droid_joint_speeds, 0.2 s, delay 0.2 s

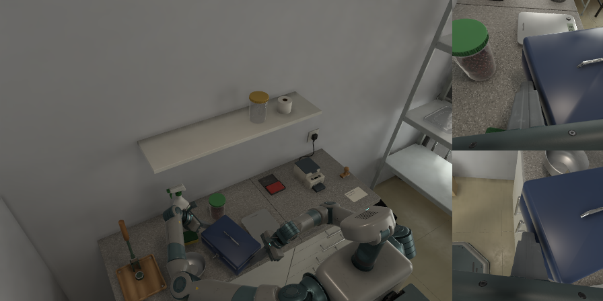R joints 54 12 -76 126 -136 86 21, 430 150 100, 21 52 -83, 97 -20 12, 0. L joints 59 39 -50 69 -77 86 -61, 695 236 112, -6 -69 -73, -98 -9 17, 0. Torso joints 771. Camera -222 669 1500, 66 -37 -66, -49 -87 1

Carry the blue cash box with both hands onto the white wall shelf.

[0.61, 0.06, 0.19, -0.17, 0.82, 0.17, -0.87, 1.00, 0.03, 0.42, 0.16, 0.68, -0.04, -0.35, 1.03, 1.00, 0.000]
